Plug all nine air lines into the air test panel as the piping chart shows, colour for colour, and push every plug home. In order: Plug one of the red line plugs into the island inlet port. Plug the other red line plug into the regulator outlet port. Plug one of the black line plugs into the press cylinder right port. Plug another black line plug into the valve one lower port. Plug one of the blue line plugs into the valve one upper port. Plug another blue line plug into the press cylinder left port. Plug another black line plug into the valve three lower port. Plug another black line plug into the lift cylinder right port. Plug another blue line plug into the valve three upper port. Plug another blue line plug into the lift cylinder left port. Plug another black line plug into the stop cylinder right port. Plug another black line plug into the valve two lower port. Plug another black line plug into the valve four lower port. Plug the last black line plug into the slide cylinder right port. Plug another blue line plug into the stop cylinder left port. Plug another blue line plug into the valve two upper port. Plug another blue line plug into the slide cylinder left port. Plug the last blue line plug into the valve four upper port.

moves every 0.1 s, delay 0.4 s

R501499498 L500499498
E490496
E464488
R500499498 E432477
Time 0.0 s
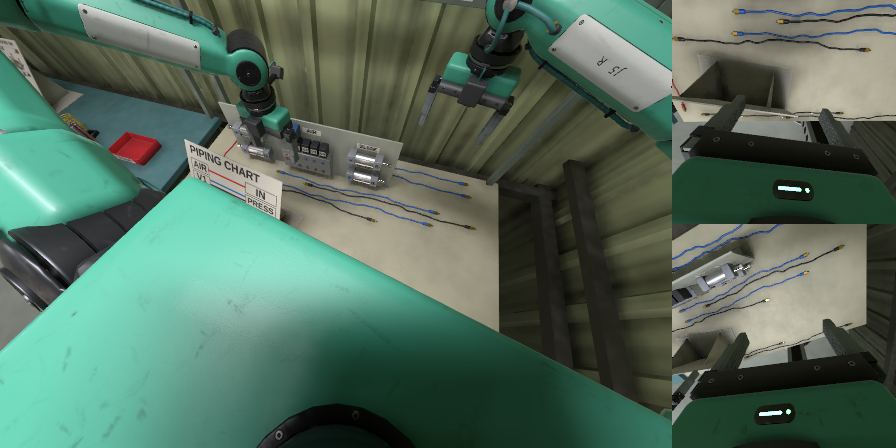C563 R562585348500600501588500452110e624550281 L462612360500600500588500452110e382517333 E529563

E409469
E404467
E422473
hold
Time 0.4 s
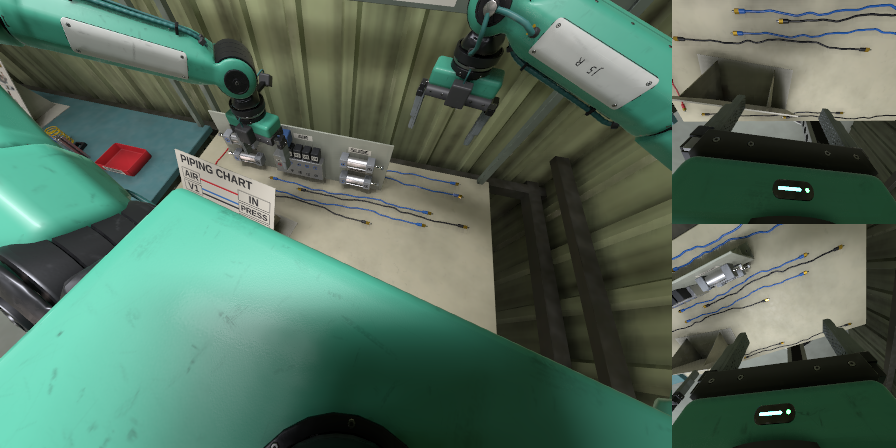C562 R553586352500600500591500459110e620550290 L452612356500600500591500459110e374518323 E524561

hold
hold
hold
hold
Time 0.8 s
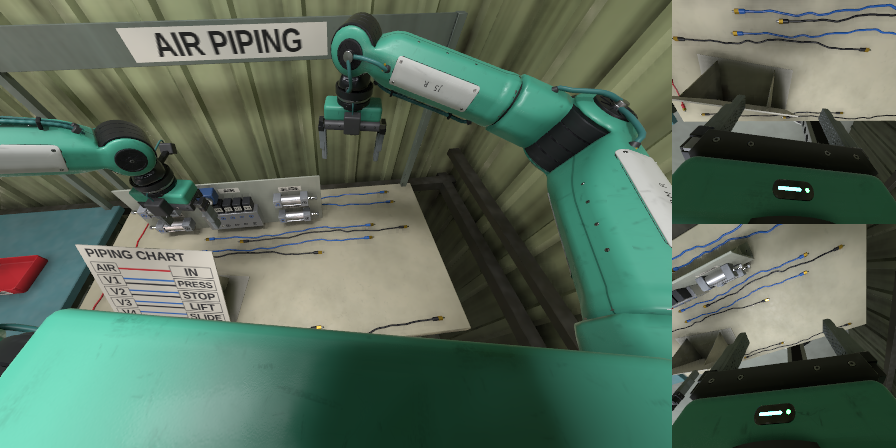C554 R506588361500600501600500495110e591552328 L410615328500600500600500495110e351520268 E503554

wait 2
B499501500
B497507502
B492517506
B487528509
B483537512
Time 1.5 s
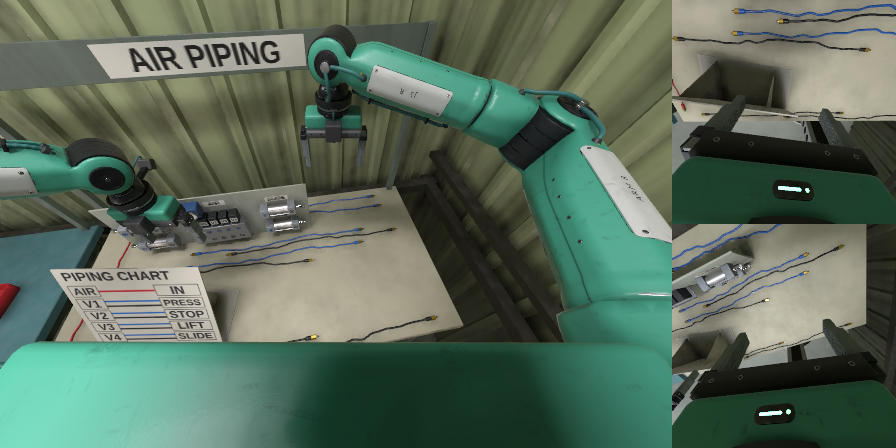C553 R500588361500600501600500500110e587553332 L406615324500600500600500500110e349520261 E500553

B479545515
B476551518
B473556519
B472559520
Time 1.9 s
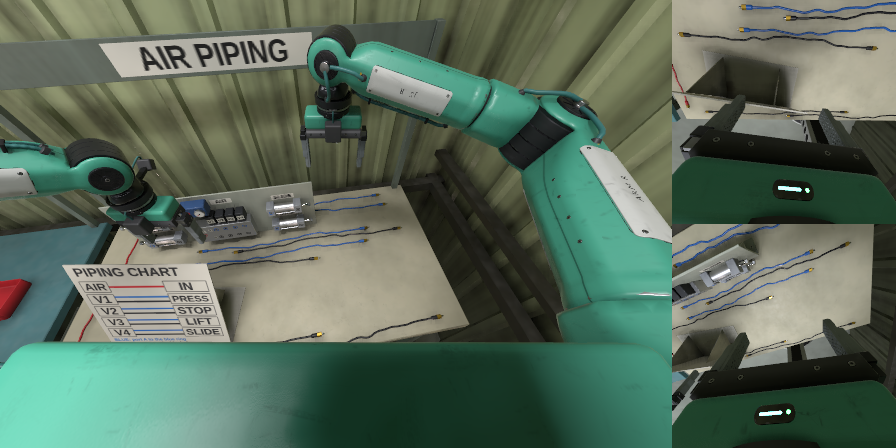C553 R499589360500600500600500500110e585553331 L405614323499600500600501500110e347520260 E500553

B471560520
B471560520
B473558519
B475555519
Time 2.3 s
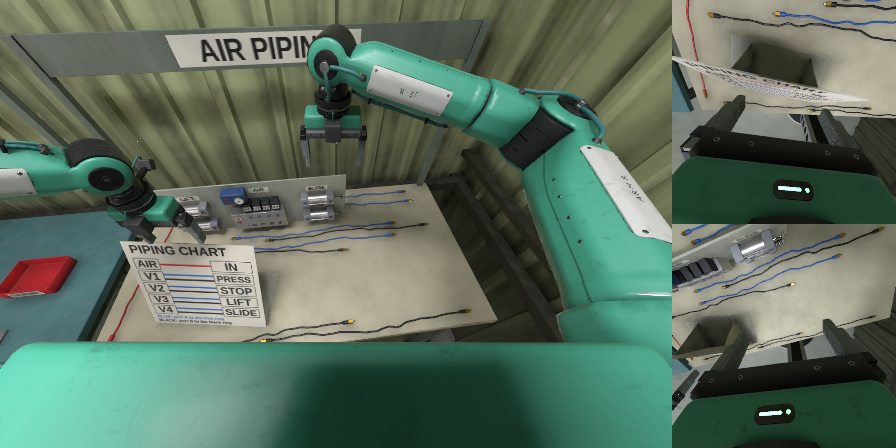C553 R500588361500600501600500500110e587553332 L406615324500600500600500500110e349520261 E500553

B477548517
B480541514
B485532511
B490523508
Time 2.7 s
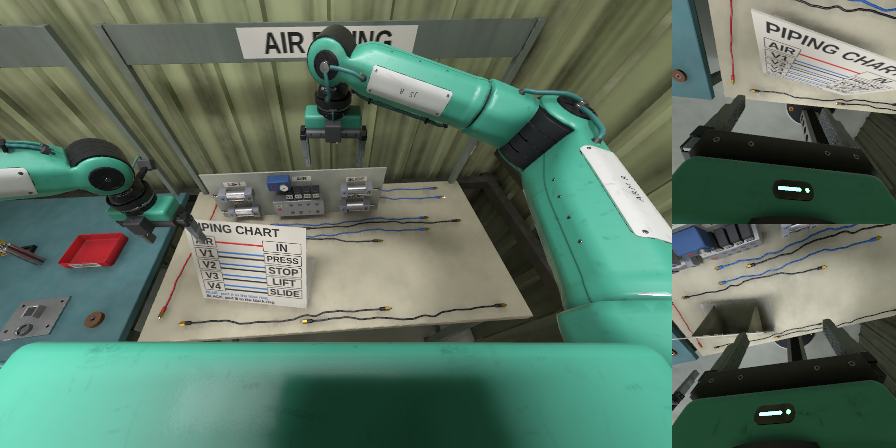C553 R500588361500600501600500500110e584553332 L406615324500600500600500500110e347520260 E500553

B494513504
hold
hold
hold
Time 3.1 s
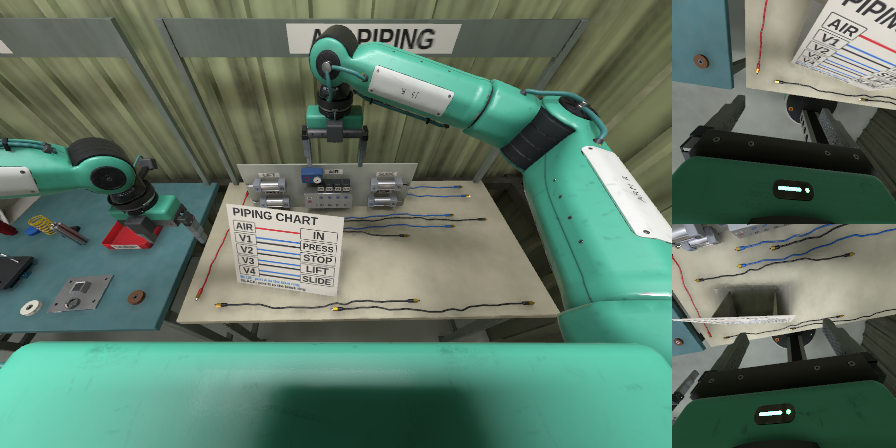C553 R501588361500600501600500500110e589553332 L407615324500600500600500500110e351520263 E500553

hold
hold
hold
hold
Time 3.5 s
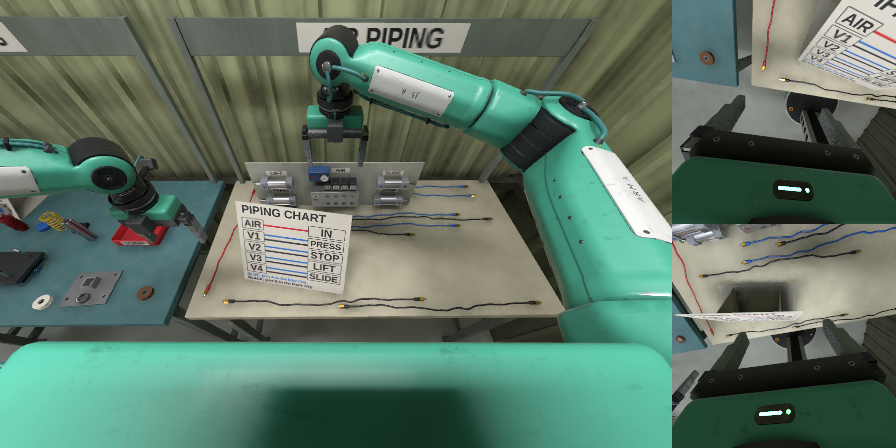C553 R501588361500600500600500499110e587553332 L407615324500600500600500500110e349520262 E500553

hold
hold
hold
hold
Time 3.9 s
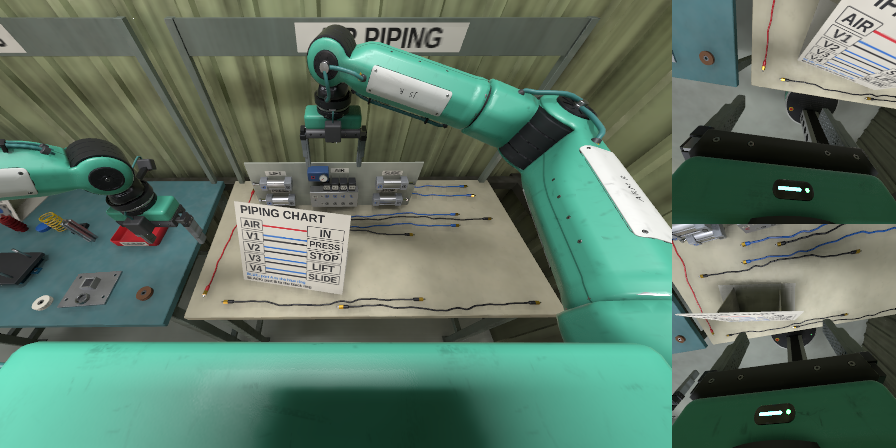C553 R500588361500600501600500500110e587553332 L406615324500600500600500500110e349520261 E500553

L498499498500499500500
L495498497500496500500
L492498495500493500500
L489498494501490500500
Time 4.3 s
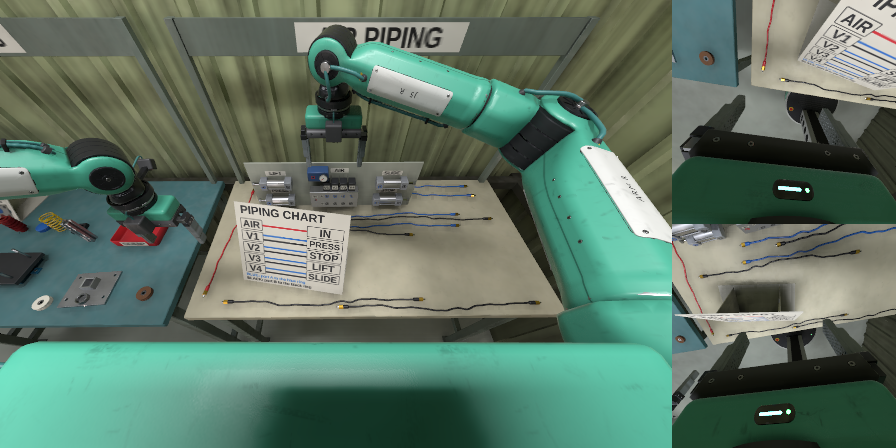C553 R500588361500600501600500500110e587553332 L406615324500600500600500500110e349520261 E500553

L487499492500487500500e491515484
L485500491500485500500e491518483
L485502490500483500500e490523481
L487504489499482499500e490528481
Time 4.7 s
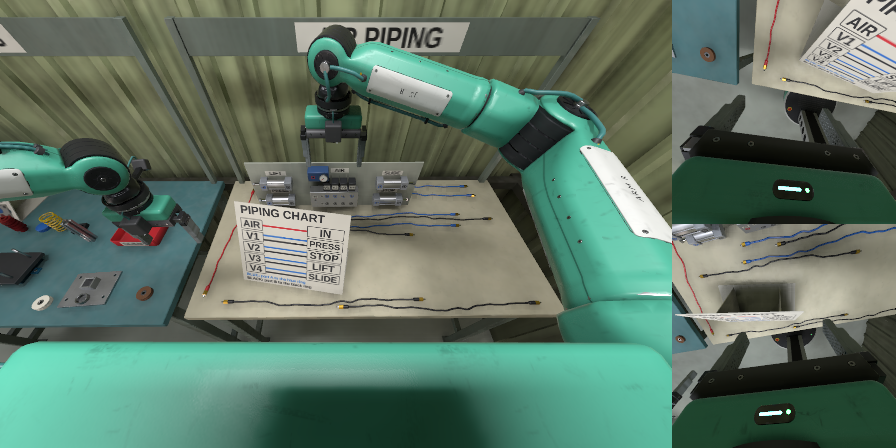C553 R500588361500600501600500500110e587553332 L404615323500600500600500505110e348522259 E500553

L491506489498482498500e491532484
L494508489498481498500e492536485
L499510490498481497500e494540487
L504511492498482497500e496544492
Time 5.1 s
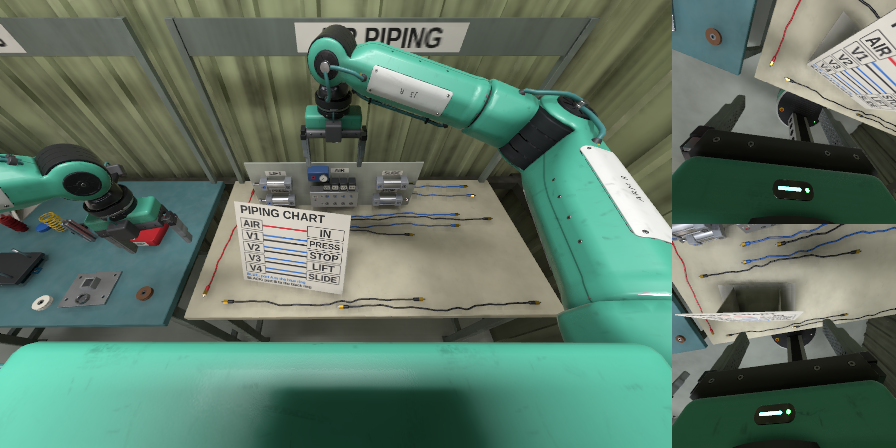C553 R500588361500600501600500500110e587553332 L397615320501600501596499527110e343531250 E500553

L510512494497483497500
L515512496496484497500e501555504
L520512498496486497500e504546510
L525508503497488497500e507546516
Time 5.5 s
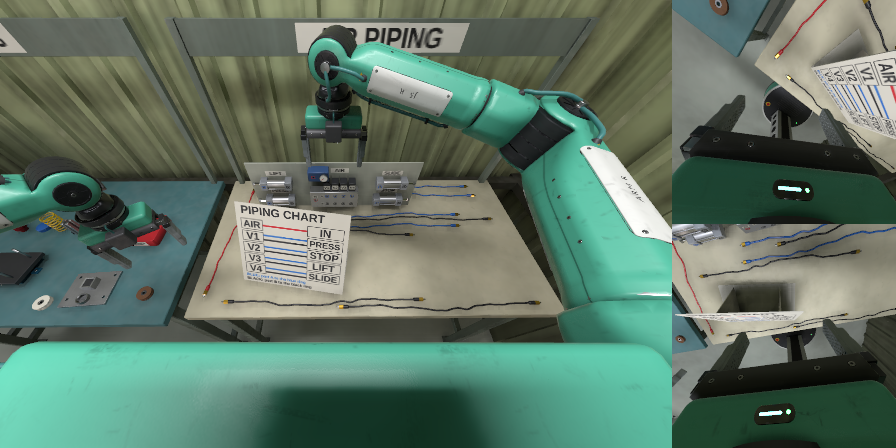C553 R500588361500600501600500500110e587553332 L395619317505600499585496553110e339547242 E500553

L529507505497490498500e509549520
L529504507498492499500e513542526
L530502507498493500500e514537528
L529500507499494500500e515531529
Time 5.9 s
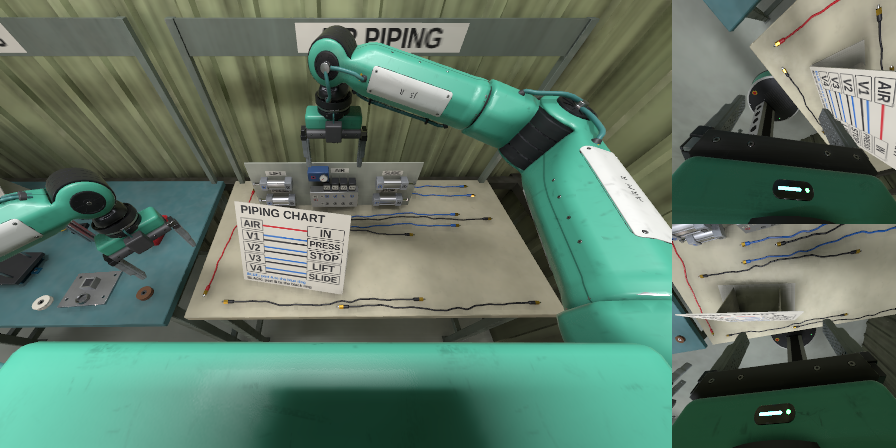C553 R500588361500600501600500500110e587553332 L400625316510599495569496572110e340568243 E500553

L527497508499496501500e514525529
L525496507499497501500e515520529
L522496506500498501500e513515524
L517496504501498501500e511511519
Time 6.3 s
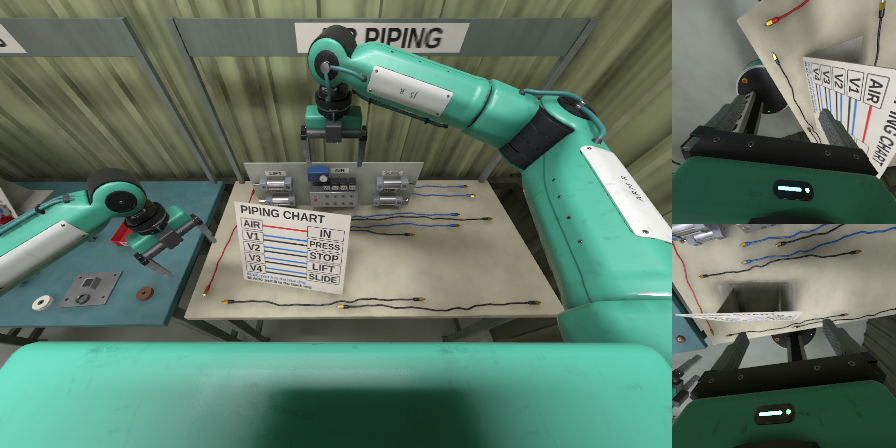C553 R500588361500600501600500500110e587553332 L413627319513599493559498581110e345585253 E500553

L513496503e509508515
L509497501500499501500e507505512
L504498500
hold
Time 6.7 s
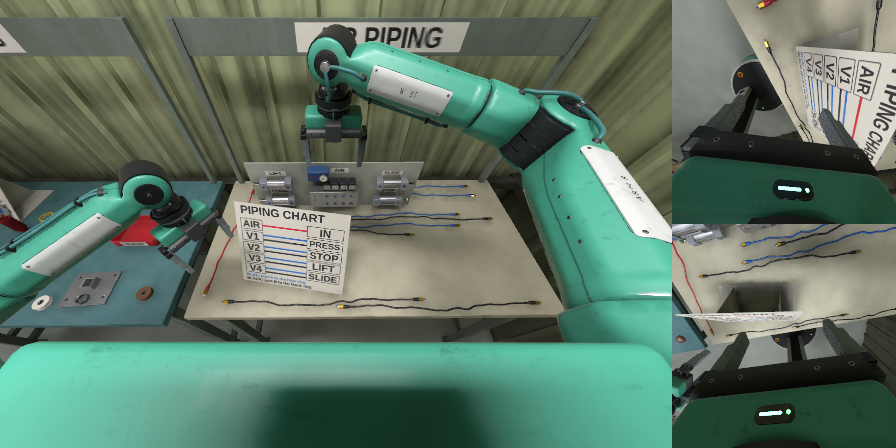C553 R500588361500600501600500500110e587553332 L423626322512599492555499584110e350594264 E500553

hold
hold
hold
hold
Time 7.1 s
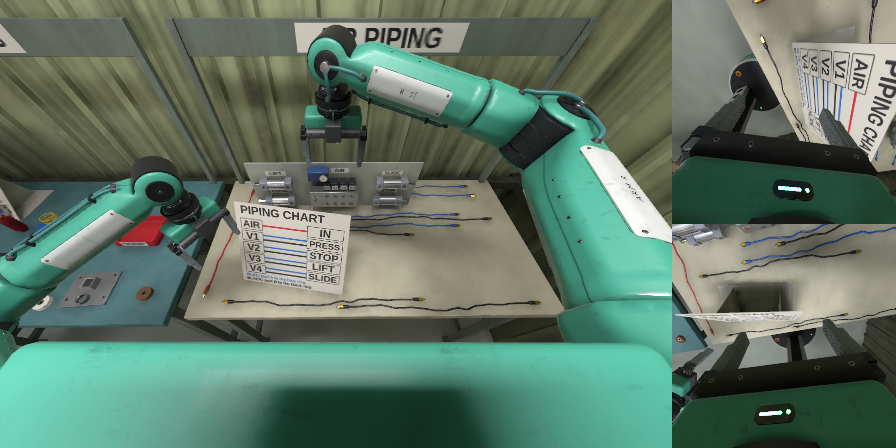C553 R500588361500600501600500500110e587553332 L426626323511599493553500584110e353596269 E500553

L502498498
hold
L502499498
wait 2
R507503498501503499460e505494498 L507497504498499500460e505500513
R513508497503506499460e512489496 L514496512496496500460e510499526
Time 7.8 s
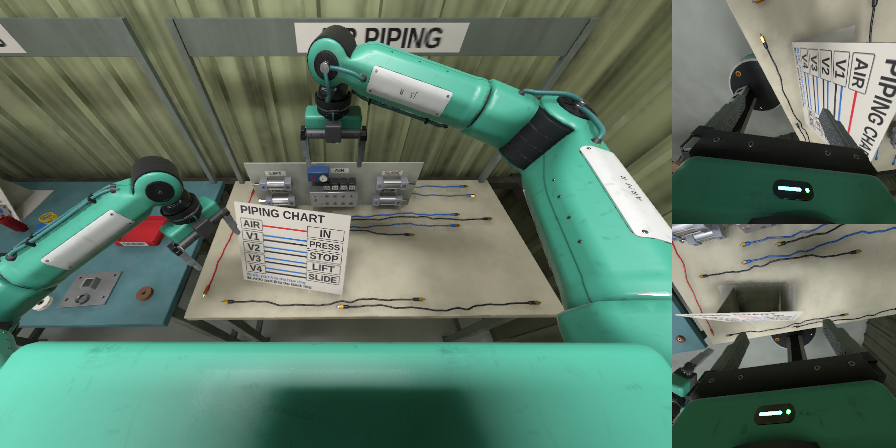C553 R500588361500600501600500500110e587553332 L427625323511599493554500584110e353596269 E500553

R523515496505510498460e520494494 L523494522492493500460e517496541
R532521496506513496460 L531492531489491499467e524491551
R537525495507516496460 L536491536487490499500e528485555
R537526494508517496500 L538491537487489500500e531481554
R537526492508517495500 L538490537487489500500e533477551
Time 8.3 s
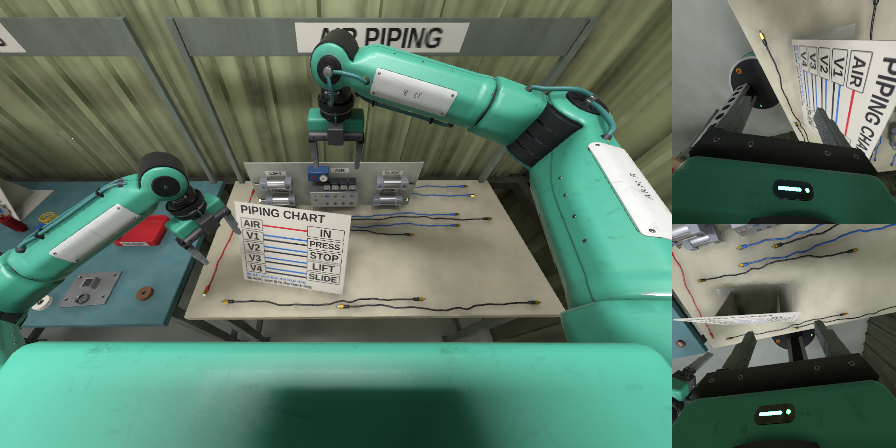C553 R503590361501600503600499495076e590550331 L430625326511599490551503586082e355595274 E500553

R538525492508517495500 L538489538487489499500e536476548
R538525492508517495500 L538490537487489499500e538478543
R538526493508517495500 L537492536487488499500e541482539
R538526493507517495500 L532499528489490499500e537492529
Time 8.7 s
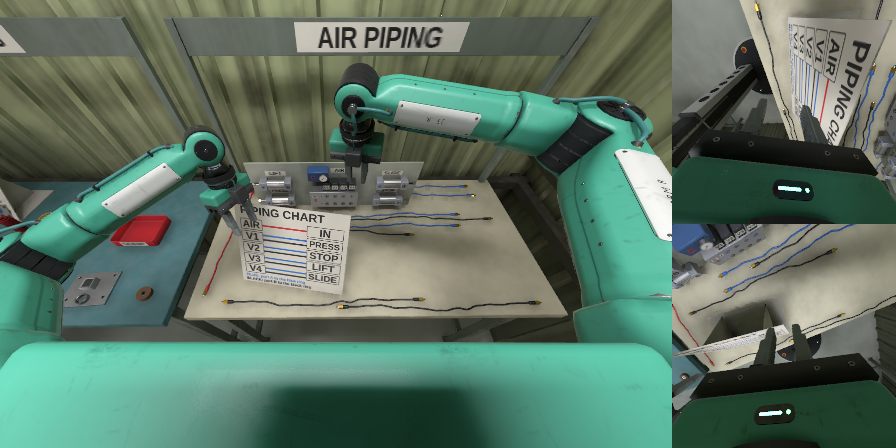C553 R516601359509599512596495473024e601552327 L443622340515595474538519590049e366590296 E500553

R538526493507517496500 L526507517491492499500
R537526492508517495500 L516511506494494499500
R536525492508517495500 L507511498497497499500
R536525491508517495500 L502507496
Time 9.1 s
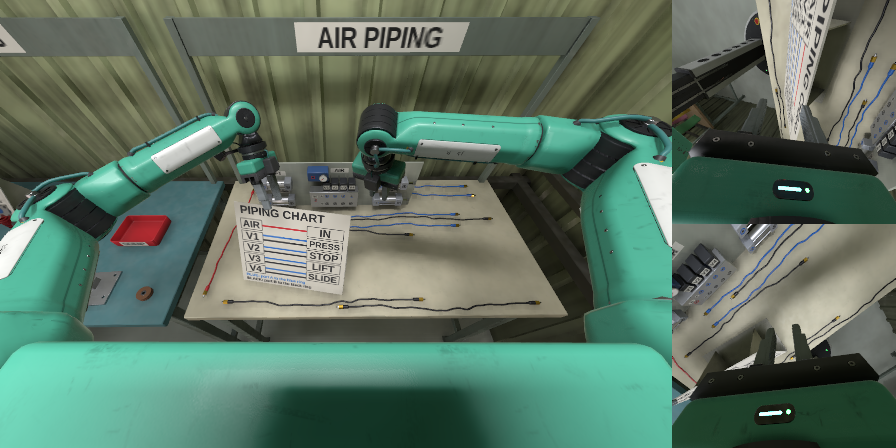C553 R532612356520596520585493448024e612556322 L459618357521588458523538590049e382580315 E500553

R536524492508517495500 L500502498500499500500
R531521493507514496500
R524517494505511497500
R514509496503507498500
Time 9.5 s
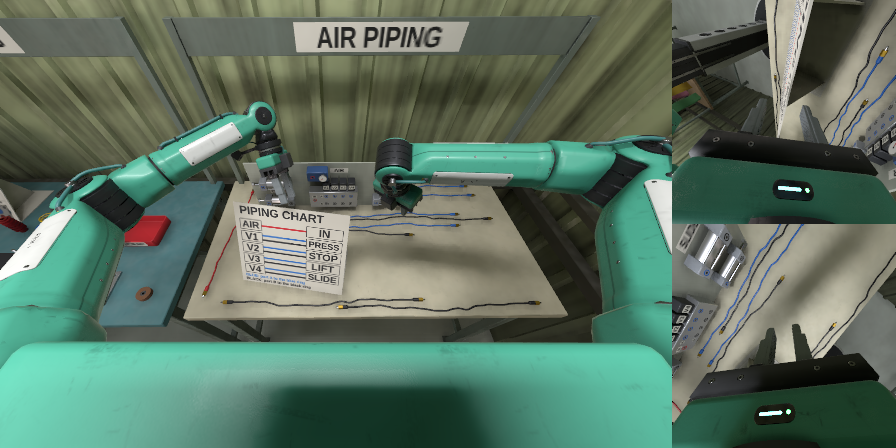C553 R548624353532592524569495428024e620561316 L467622361526583451516547587049e390582319 E500553

R506503498
R501500499
hold
hold
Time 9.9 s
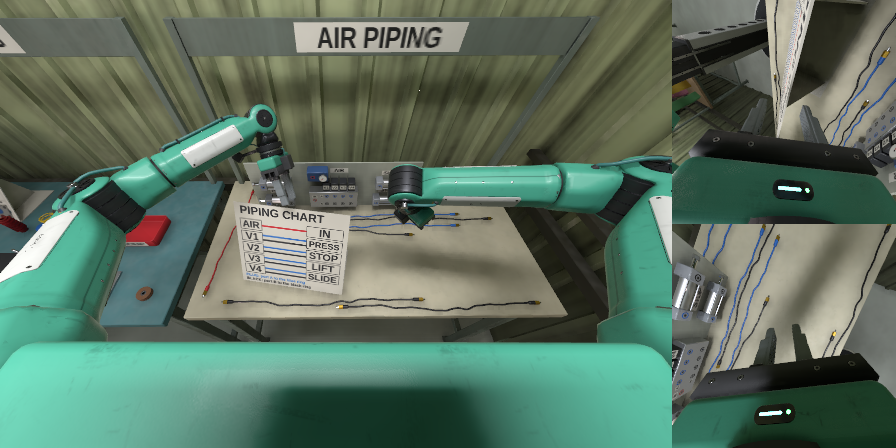C553 R561633351542587525552500415024e626566312 L467623362526583451515547587049e390582319 E500553

hold
hold
hold
R499498498
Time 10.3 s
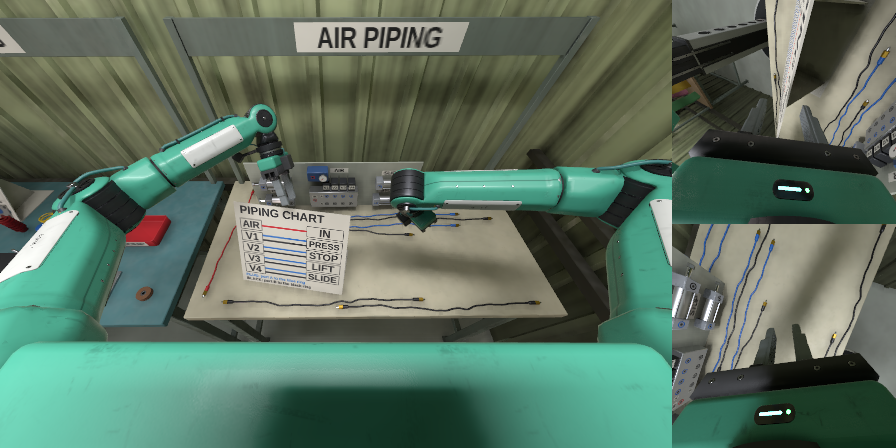C553 R563634351543587525550500413024e627567311 L467623362526583451515547587049e390582319 E500553

L499499499
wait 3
L502505495
R500499498 L504512490
L506519486
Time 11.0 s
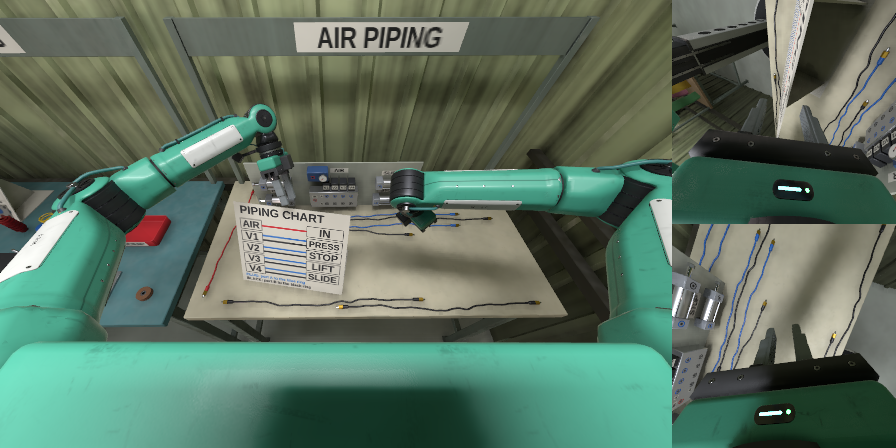C553 R563634351543587525550500413024e627567311 L467623362526583451515547587049e390582319 E500553

L507523484
R500499499500501500500 L507523485
L507519487
L505513491
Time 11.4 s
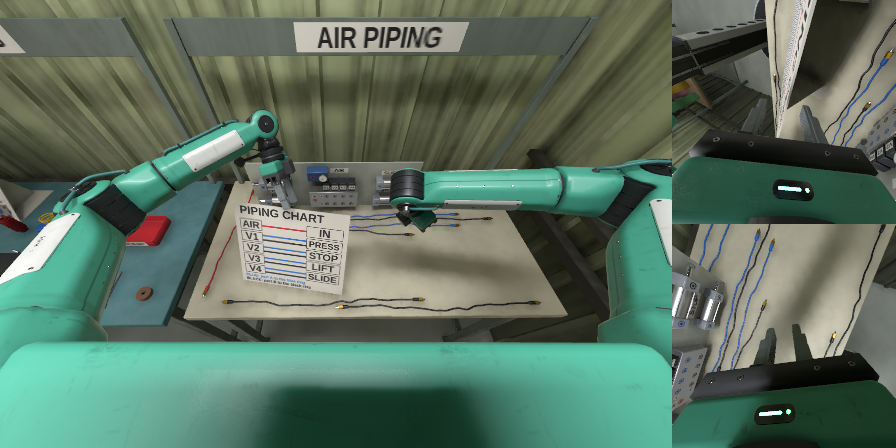C553 R563634350543587525550500413024e627567311 L468626359526583451515547587049e389584319 E500553

L503508493
L501504496
hold
hold
